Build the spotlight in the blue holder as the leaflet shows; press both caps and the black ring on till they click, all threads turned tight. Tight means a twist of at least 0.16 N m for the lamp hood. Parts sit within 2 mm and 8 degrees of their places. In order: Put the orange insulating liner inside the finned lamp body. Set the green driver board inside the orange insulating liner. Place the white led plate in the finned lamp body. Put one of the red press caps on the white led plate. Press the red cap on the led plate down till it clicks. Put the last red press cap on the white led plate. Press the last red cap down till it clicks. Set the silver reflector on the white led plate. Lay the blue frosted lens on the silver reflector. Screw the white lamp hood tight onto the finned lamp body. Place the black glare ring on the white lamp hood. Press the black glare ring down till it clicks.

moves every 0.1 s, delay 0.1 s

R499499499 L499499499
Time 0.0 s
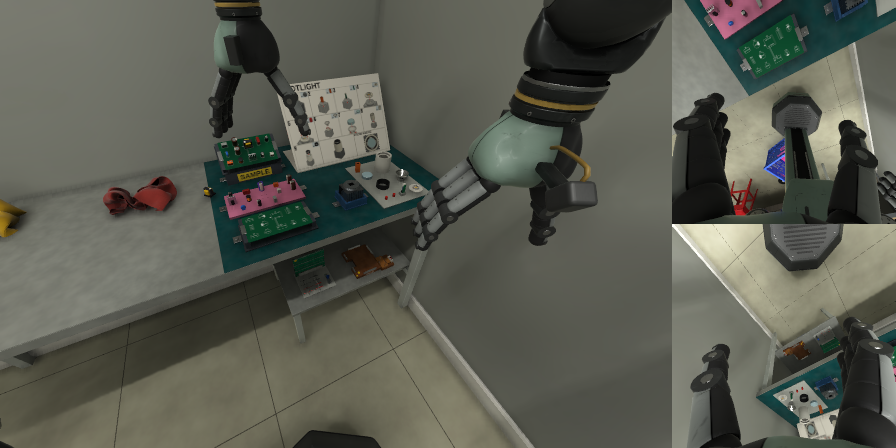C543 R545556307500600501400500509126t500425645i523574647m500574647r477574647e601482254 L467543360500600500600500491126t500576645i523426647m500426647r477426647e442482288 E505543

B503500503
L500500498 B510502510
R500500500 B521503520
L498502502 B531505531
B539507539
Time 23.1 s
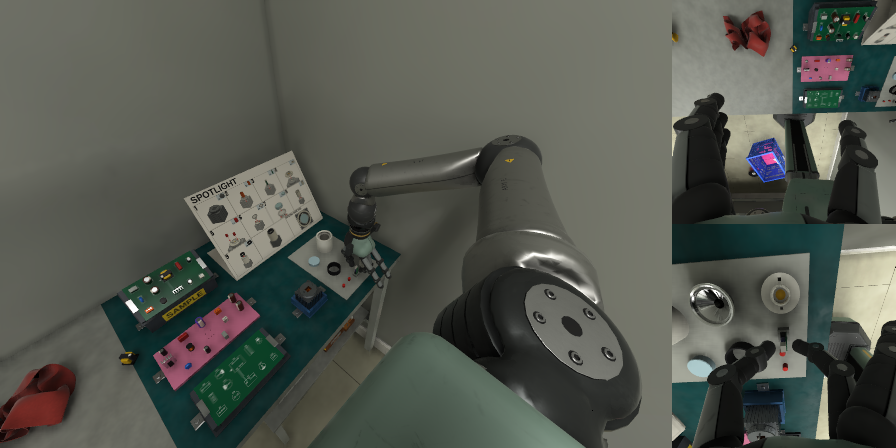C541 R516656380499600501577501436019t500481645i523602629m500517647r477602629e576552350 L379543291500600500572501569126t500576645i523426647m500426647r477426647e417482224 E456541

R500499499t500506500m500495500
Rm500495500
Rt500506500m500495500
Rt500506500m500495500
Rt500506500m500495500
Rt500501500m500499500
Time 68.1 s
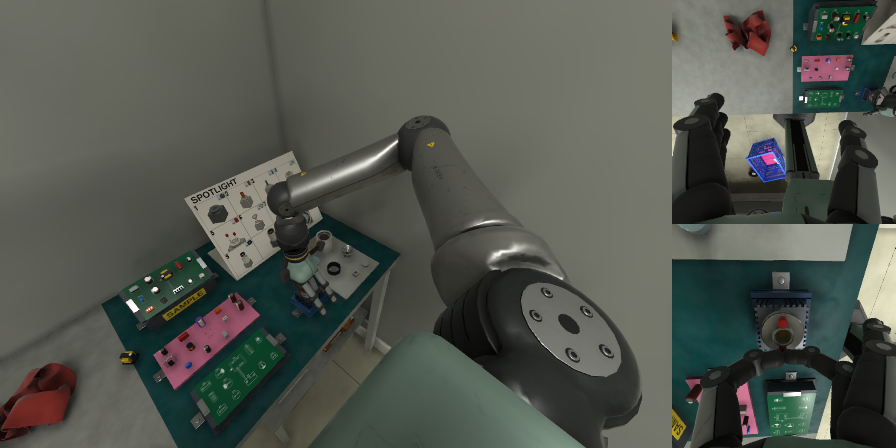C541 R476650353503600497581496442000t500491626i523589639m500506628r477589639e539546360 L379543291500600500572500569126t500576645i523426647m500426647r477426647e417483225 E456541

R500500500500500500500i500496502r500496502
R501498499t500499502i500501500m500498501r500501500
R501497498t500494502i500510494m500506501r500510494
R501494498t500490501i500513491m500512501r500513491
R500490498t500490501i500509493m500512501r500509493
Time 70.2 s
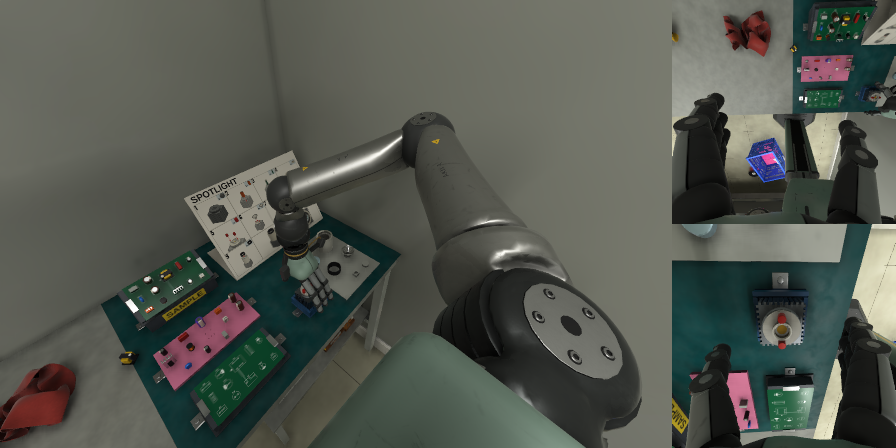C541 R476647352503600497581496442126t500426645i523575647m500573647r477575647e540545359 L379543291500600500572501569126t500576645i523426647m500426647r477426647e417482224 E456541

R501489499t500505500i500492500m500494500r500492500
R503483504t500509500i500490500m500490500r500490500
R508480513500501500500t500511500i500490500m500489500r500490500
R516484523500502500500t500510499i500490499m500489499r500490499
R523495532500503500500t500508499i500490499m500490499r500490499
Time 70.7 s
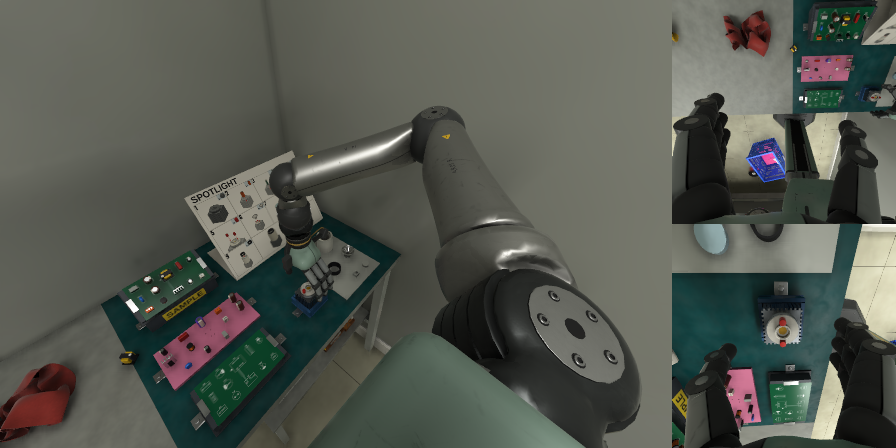C541 R479640357503600497581496441110t500435645i523563647m500562647r477563647e544542358 L379543291500600500572501569126t500576645i523426647m500426647r477426647e417482224 E456541

R526502537501504500500t500506500i500490500m500489500r500490500e519501498
R527504539501504500500t500506500i500490500m500489500r500490500
R526504538501504500500t500507500i500489500m500488501r500489500
R526504538501504500500t500508500i500489500m500488500r500489500
R527504539501504500500t500509500i500489500m500490500r500489500
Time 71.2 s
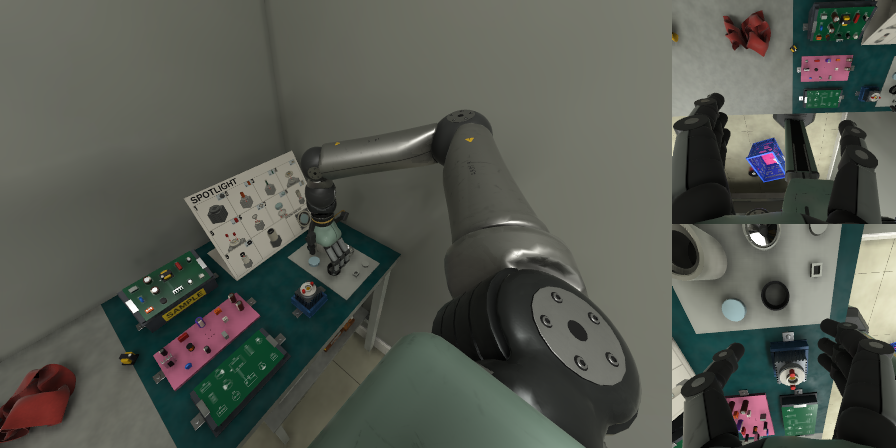C541 R493642377503600497576496436084t500444645i523547647m500546647r477547647e555543357 L379544291500600500572501569126t500576645i523426647m500426647r477426647e417482223 E456541

R527504539501504500500t500509500i500495500m500495500r500495500
R526505538501504501500t500510500i500495500m500496500r500495500
R524505535501504501500t500510500i500497500r500497500e500501500
R519509527501503500500t500499500i500499500m500499500r500499500
R512515518t500502500i500496500m500497500r500496500
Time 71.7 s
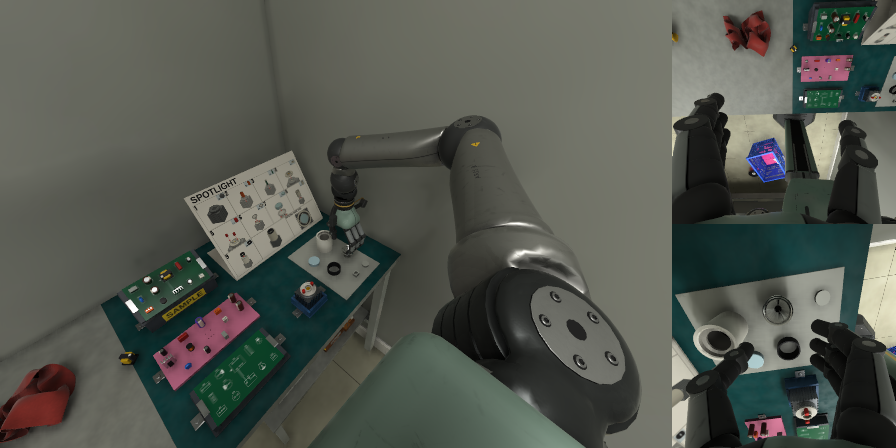C541 R507645398502600498571497430064t500456645i523539647m500538647r477539647e559545356 L379543291500600500572501569126t500576645i523426647m500426647r477426647e417482223 E456541

R506518508501501500500t500501500i500499500m500499500r500499500
R502515502t500504500
R501511499t500504500
R500506498t500504500
R500502498t500502500i500499500m500499500r500499500
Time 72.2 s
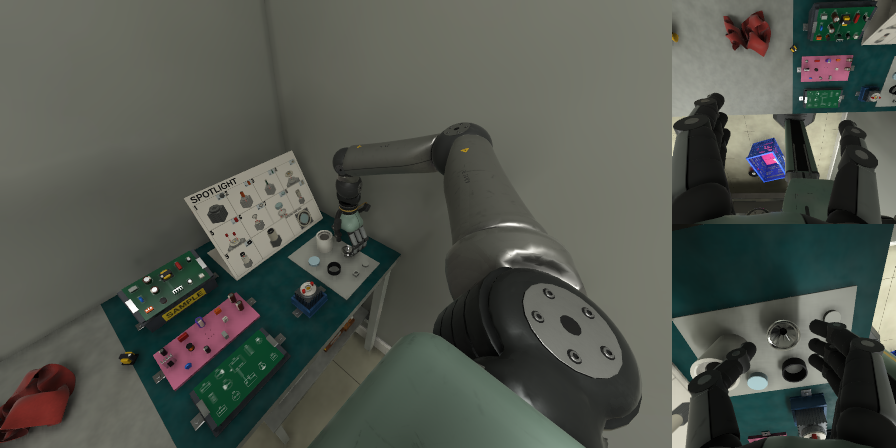C541 R509653402502600498571497429061t500458645i523537647m500537647r477537647e557549357 L379543290500600500572501569126t500576645i523426647m500426647r477426647e417482223 E456541

R500500499t500505499i500497499m500498499r500497499
Rt500502500i500500499m500501500r500500499
Ri500501500m500501500r500501500
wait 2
R500503498501500500500
R501508498
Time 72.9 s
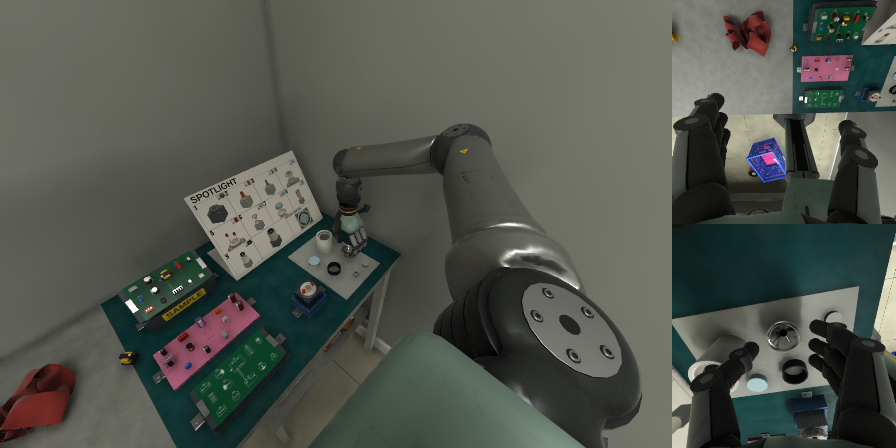C541 R509654402502600498571498429058t500461645i523537647m500537646r477537647e557549357 L379543290500600500572501569126t500576645i523426647m500426647r477426647e417482223 E456541

R501510499
R500508499
R500504498
R500502498
hold
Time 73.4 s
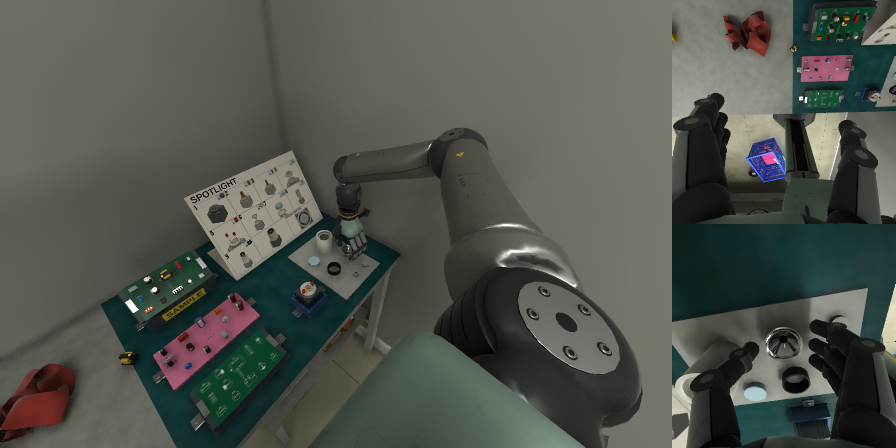C541 R510658402502600499571498429058t500461645i523537647m500537646r477537647e556551357 L379543290500600500572501569126t500576645i523426647m500426647r477426647e417482223 E456541

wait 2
Rt500504500i500497500m500497500r500497500
Rt500505500i500495500m500495500r500495500
Rt500505500
Rt500505500i500495500m500495500r500495500
Rt500506500i500495500m500495500r500495500
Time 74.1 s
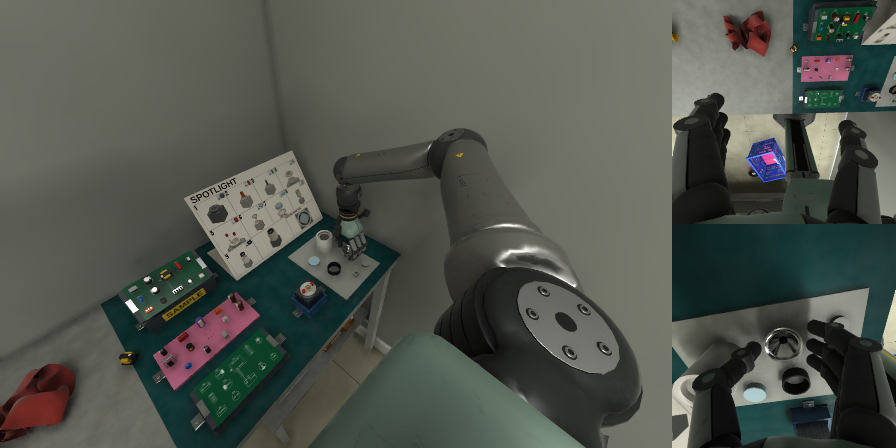C541 R510659402502600499571498429051t500464645i523534647m500533647r477534647e556551357 L379543290500600500572501569126t500576645i523426647m500426647r477426647e417482223 E456541

Rt500506500i500495500m500495500r500495500
Rt500506500i500495500m500495500r500495500
Rt500501499i500495500m500499500r500495500
Ri500495500m500500499r500495500
Ri500495500r500495500
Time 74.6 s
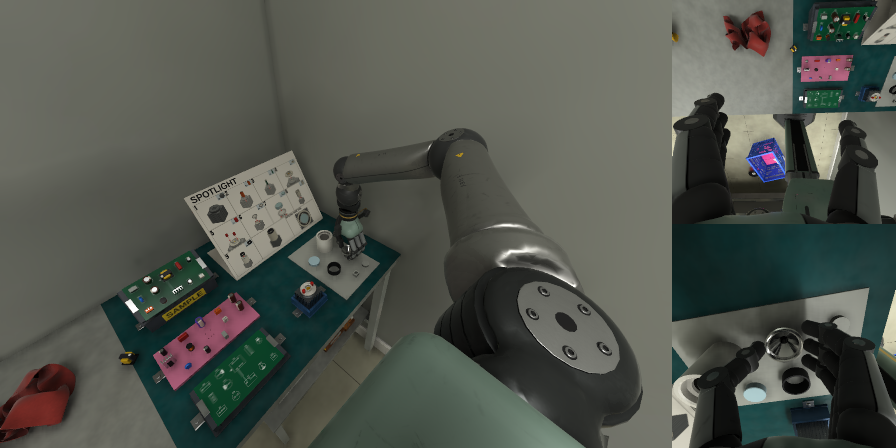C541 R510659402502600499571498429043t500469646i523527647m500530647r477527647e556551357 L379543290500600500572501569126t500576645i523426647m500426647r477426647e417482223 E456541

Ri500495500m500499500r500495500
Ri500495500m500500501r500495500
Ri500495500r500495500
Ri500495500r500495500
Ri500499500m500500499r500495500
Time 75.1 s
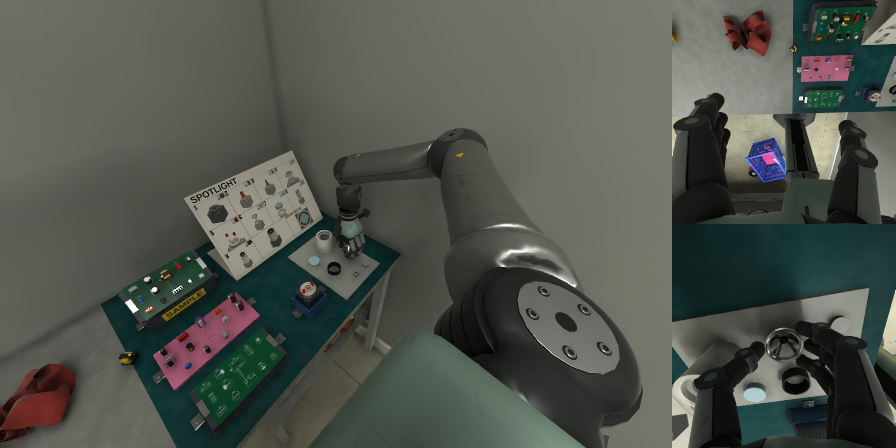C541 R510659402502600499571498429045t500469645i523521647m500531647r477521647e556551357 L379543290500600500572501569126t500576645i523426647m500426647r477426647e417482223 E456541

Rr500495500
Ri500498499m500498499r500499499
Rt500502500i500497499
R500494499m500498500
R500486499
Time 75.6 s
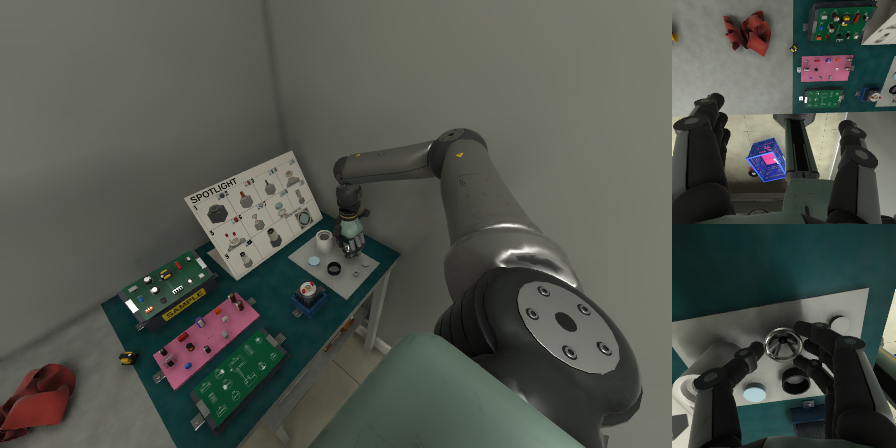C541 R510659402502600499571498429044t500468645i523519647m500530646r477518647e556551357 L379543290500600500572501569126t500576645i523426647m500426647r477426647e417482223 E456541

R496479492i500499500
R489476481
R482477471
R476480463
R473482458
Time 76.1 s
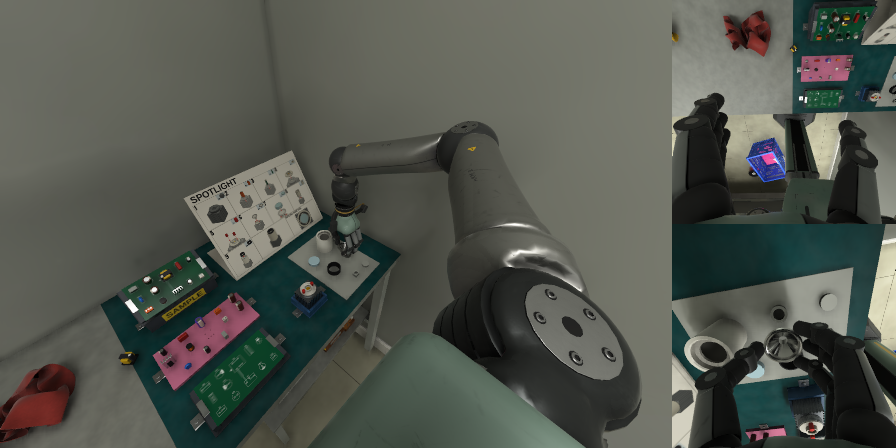C541 R505649395501600499571498429044t500468645i523519647m500529646r477518646e559547356 L379543290500600500572501569126t500576645i523426647m500426647r477426647e417482223 E456541

R473483457
R474483458
R473483458e485490502
R474483458e481485502
R475483460e480485502
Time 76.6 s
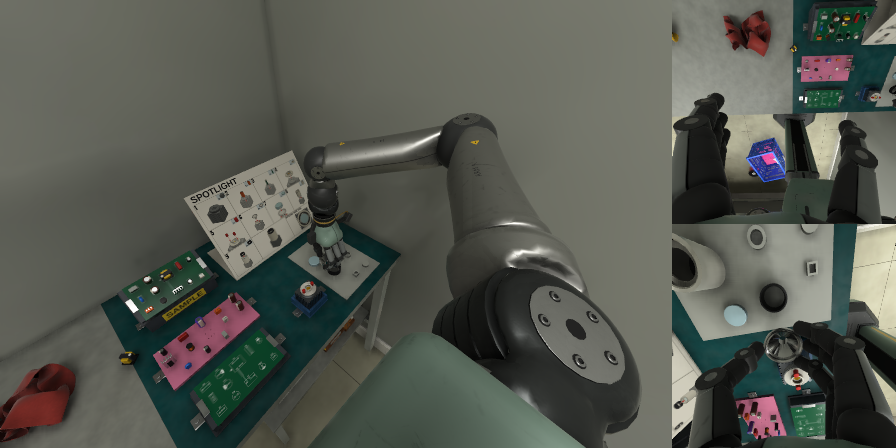C541 R490640373501600500571499429044t500468645i523519647m500529646r477518646e556544356 L379543291500600500572501569126t500576645i523426647m500426647r477426647e417482224 E456541

R478488465e480490502
R481495470499500500500e481496502
R487502479e486500502
R494509489e489502501
R499511496e493504501
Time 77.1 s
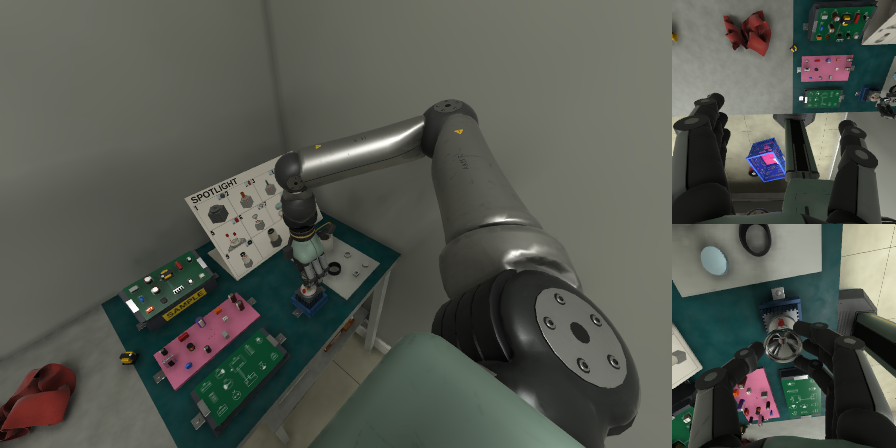C541 R480636356501600499570498429044t500468645i523519647m500529646r477518646e547540358 L379544291500600500572501569126t500576645i523426647m500426647r477426647e417482224 E456541

R501507499
R501503499
hold
hold
hold
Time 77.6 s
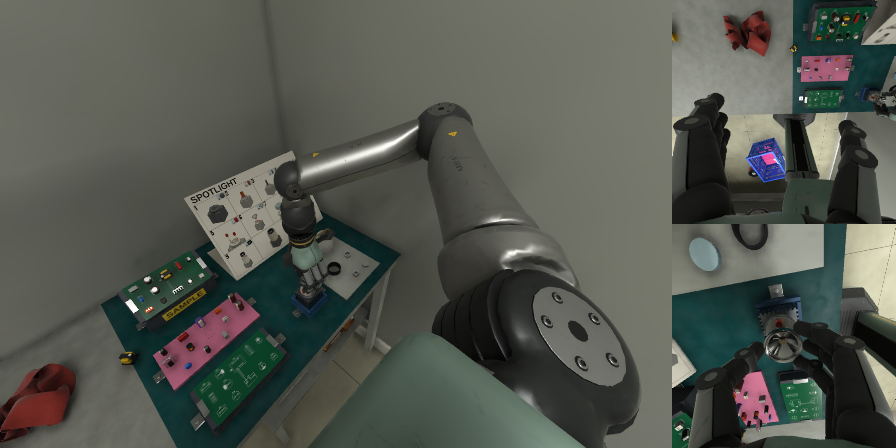C541 R479640355501600498571498429044t500468645i523519647m500529646r477518646e546541358 L379543291500600500572501569126t500576645i523426647m500426647r477426647e417482224 E456541

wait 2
R500499499
R499500499
hold
R499500499500500499500
R499500499
R500501499500500499500
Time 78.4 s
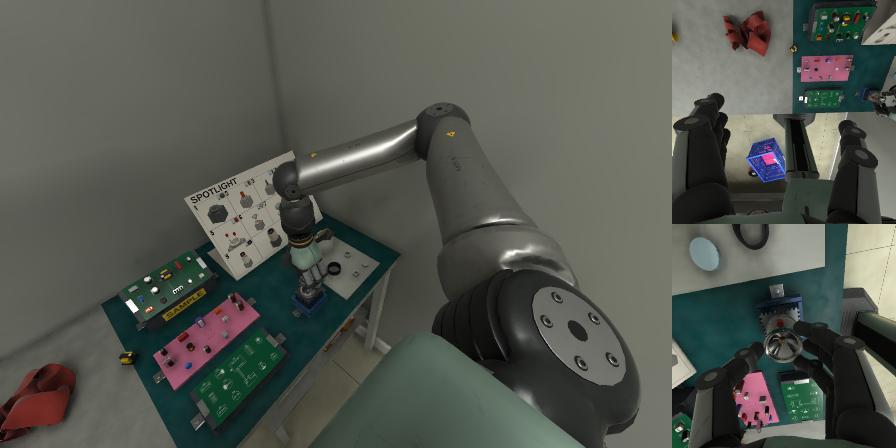C541 R479640356502600498570497429044t500468645i523519647m500529646r477518646e545541358 L379543291500600500572501569126t500576645i523426647m500426647r477426647e417482224 E456541

R500501499500500499500
hold
R500501499
R500503499
R500504499
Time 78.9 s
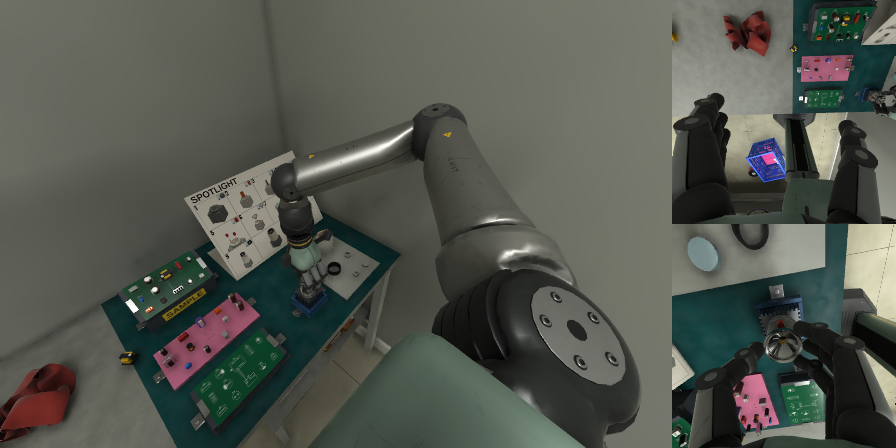C541 R479641356503600498570497429044t500468645i523519647m500529646r477518646e544541358 L379543291500600500572501569126t500576645i523426647m500426647r477426647e417482224 E456541

R500503499
hold
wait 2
Rt500501500i500499500
Rt500499500i500499500m500499500
Ri500501500m500501500r500501500
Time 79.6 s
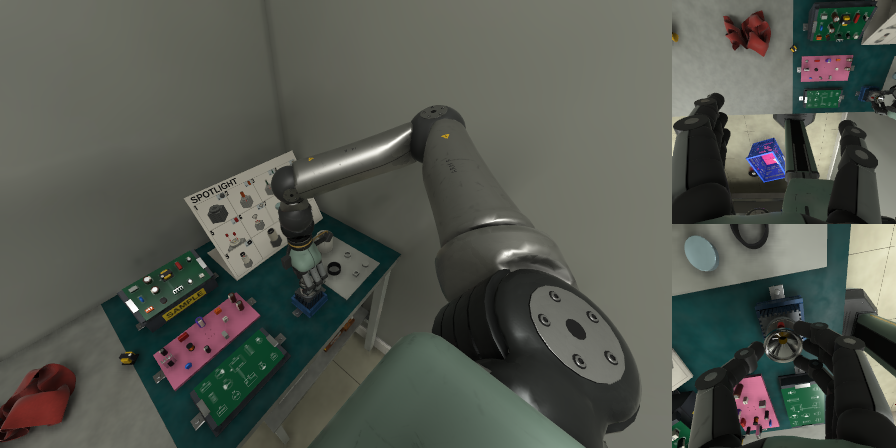C541 R479643356503600498570497429044t500468645i523520647m500529646r477518646e544542358 L379543291500600500572501569126t500576645i523426647m500426647r477426647e417482224 E456541

Rt500499500
Rt500499500i500502500m500502500r500502500
Rt500498500i500502500m500502500r500502500
Rt500495500i500506500m500506500r500506500
Rt500495500i500509500r500510500
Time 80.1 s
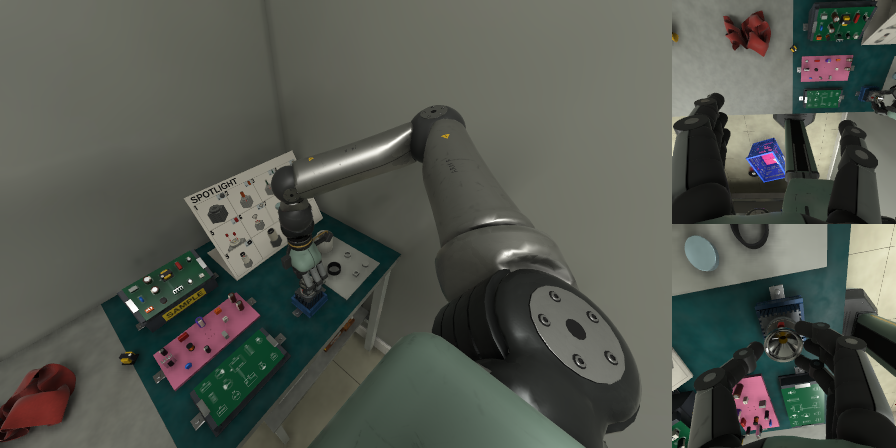C541 R479643356503600498570497429047t500466645i523521647m500531646r477520646e544542358 L379543291500600500572501569126t500576645i523426647m500426647r477426647e417482224 E456541

Ri500512500m500504500r500513500
Rt500499500m500501500
Rt500501500m500499500
Rt500502500
R500495499
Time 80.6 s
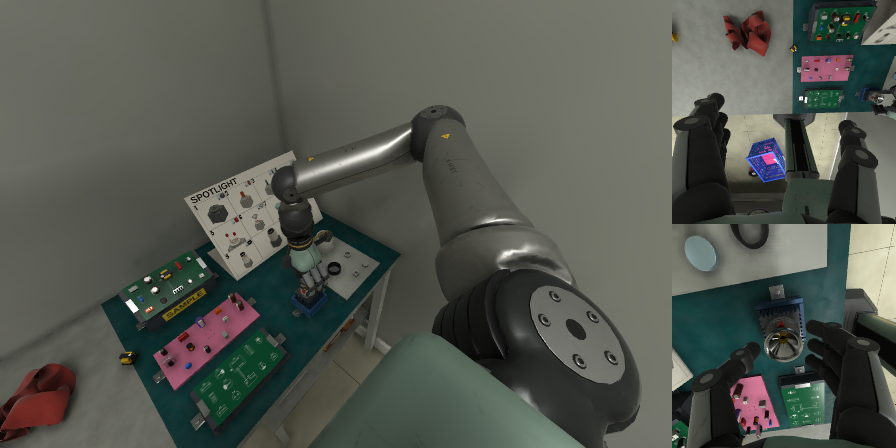C541 R479643356503600498570497429054t500463645i523533647m500535646r477533646e544542358 L379543291500600500572501569126t500576645i523426647m500426647r477426647e417482224 E456541

R500486499500502500500
R500474501500504500500
R501465507500507500500e502477495
R501474519500511500500e500480496
R502499533501514500500e496498500
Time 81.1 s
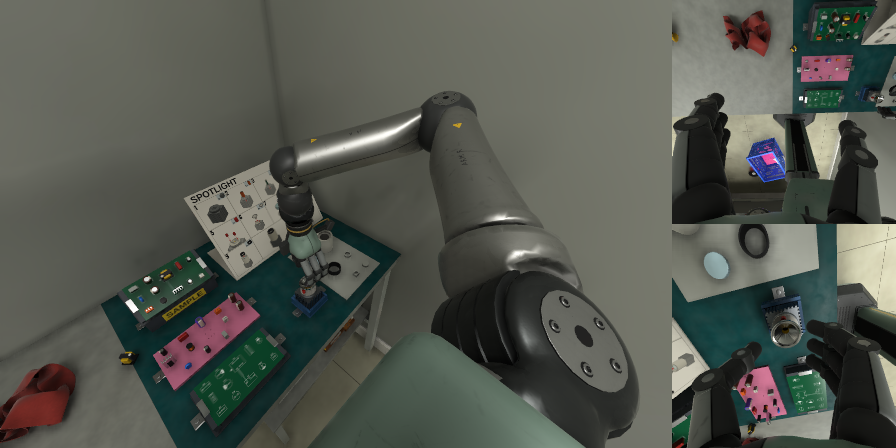C541 R479631359502600498564497424053t500464645i523534647m500535646r477533646e546536357 L379543291500600500572501569126t500576645i523426647m500426647r477426647e417482224 E456541

R502520542501516500500
R502529545500517500500
R503531543500516500500
R503530541501515500500
R502527534502512501500
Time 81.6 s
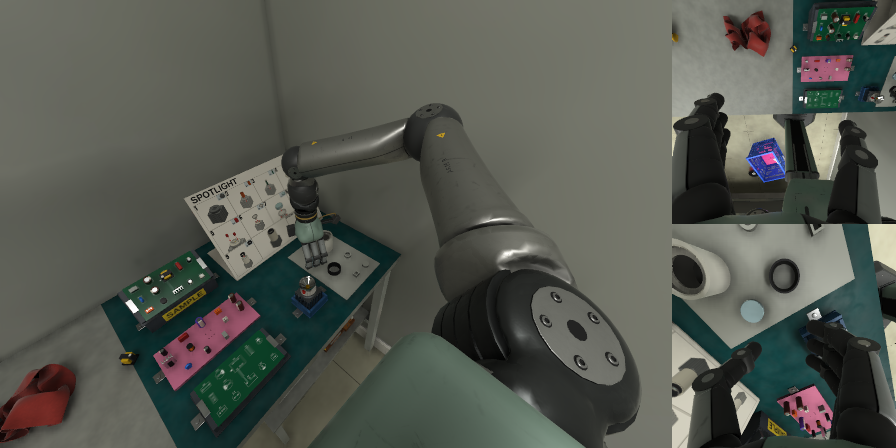C541 R480644381502600497539496408053t500464645i523534647m500535646r477533646e542541358 L379544291500600499572501569126t500576645i523426647m500426647r477426647e417482223 E456541

R502525527502510501500
R501522518501507500500
R500519509501504500500
R500514502
R500508499
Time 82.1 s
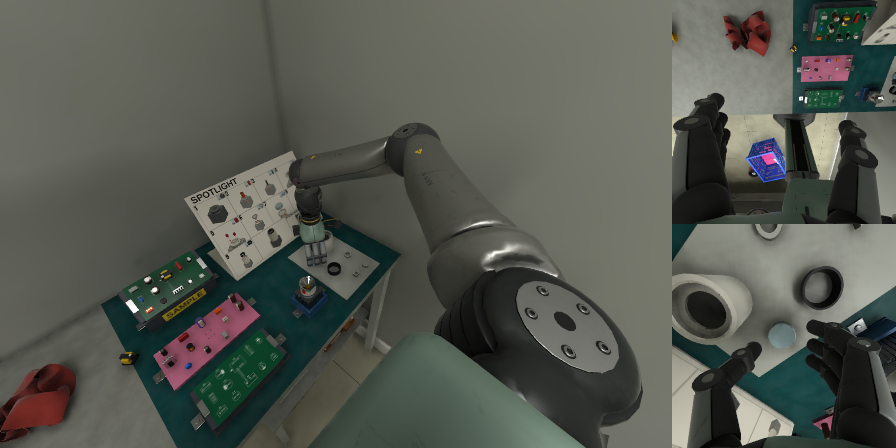C541 R481657393501600498526497403053t500464645i523534647m500535646r477533646e536549359 L379544290500600500572501569126t500576645i523426647m500426647r477426647e417482223 E456541

R500502498
hold
hold
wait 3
R500500499
R500502499
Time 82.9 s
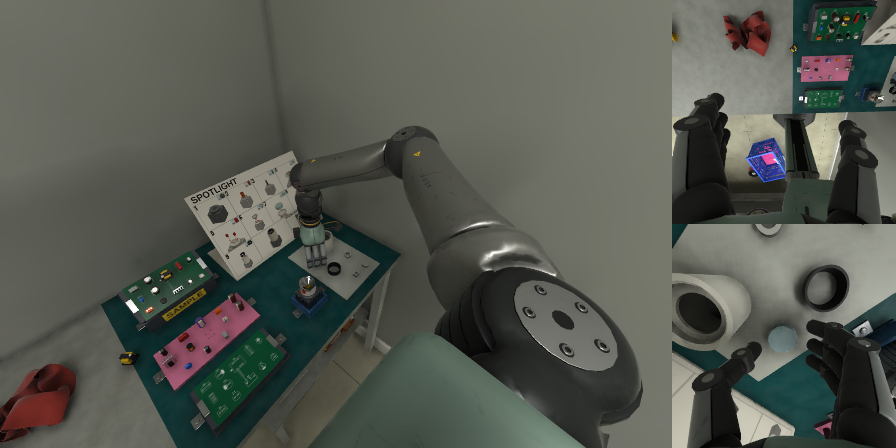C541 R481658393501600498526498403053t500464645i523534647m500535646r477533646e535551359 L379544290500600500572501569126t500576645i523426647m500426647r477426647e417482223 E456541

R499504499
R499505499
R500504499
R500503499
R500503498
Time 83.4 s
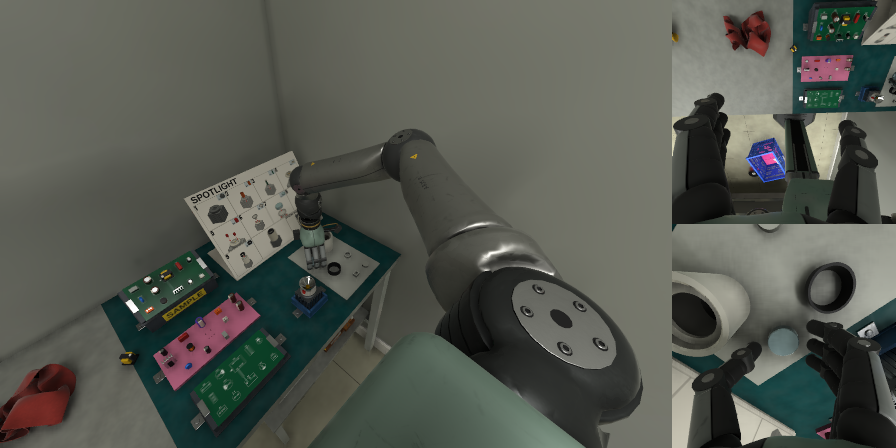C541 R480661393501600498526498403053t500464645i523534647m500535646r477533646e534552359 L379544290500600500572501569126t500576645i523426647m500426647r477426647e417482223 E456541

R500504498
R500503498
R500501499
R500501499
hold
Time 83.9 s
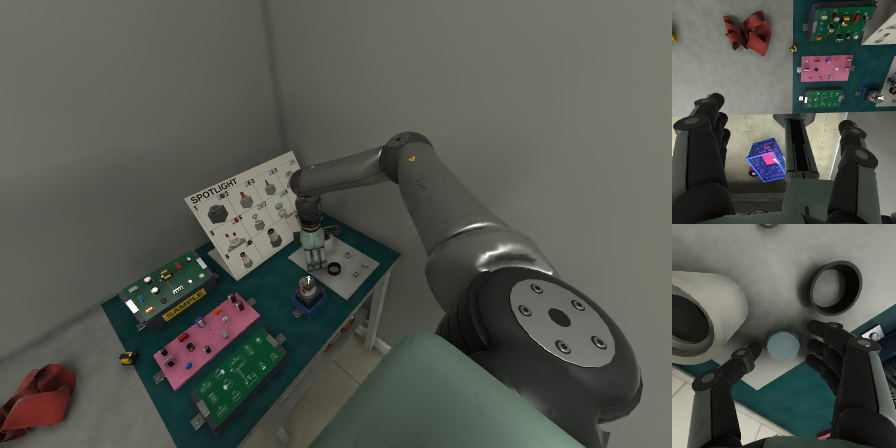C541 R480663393501600498526498403053t500464645i523534647m500535646r477533646e534553359 L379544290500600500572501569126t500576645i523426647m500426647r477426647e417482223 E456541

R500501498
R500499498
hold
hold
hold
hold
